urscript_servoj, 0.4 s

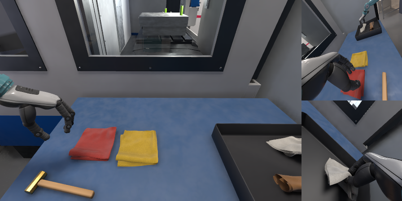R joints 99 94 -93 94 88 -41 2, 507 -555 74, 9 0 -100, 100 -1 9, 1, tips 16 34 125, 22 49 125, 8 50 126. L joints 96 72 -66 113 111 -73 -10, 458 250 187, -15 -9 -98, -58 82 1, 32, tips 15 -23 124, 21 -70 126, 4 -71 125. Torso joints 201. Base. Head 0 36. Camera 203 0 470, 81 0 -58, 0 -100 0
servoj([1.7222, 1.6357, -1.6233, 1.6485, 1.5399, -0.7089, 0.0351]) # right
rq_move(254) # right
set_thumb([0.016, 0.034, 0.125]) # right
set_index([0.022, 0.049, 0.125]) # right
set_middle([0.008, 0.050, 0.126]) # right
servoj([1.6694, 1.2498, -1.1442, 1.9775, 1.9405, -1.2689, -0.1675]) # left
rq_move(169) # left
set_thumb([0.015, -0.023, 0.124]) # left
set_index([0.021, -0.070, 0.126]) # left
set_middle([0.004, -0.071, 0.125]) # left
set_torso([0.201])
set_base([0.000, 0.000, 0.0000])
set_head([-0.0010, 0.6212])

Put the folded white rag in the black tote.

servoj([1.6602, 1.6876, -1.6759, 1.6986, 1.5307, -0.5959, 0.0354]) # right
rq_move(255) # right
set_thumb([0.019, 0.068, 0.111]) # right
set_index([0.019, 0.029, 0.115]) # right
set_middle([0.005, 0.038, 0.119]) # right
set_index([0.021, -0.071, 0.126]) # left
set_middle([0.004, -0.070, 0.125]) # left
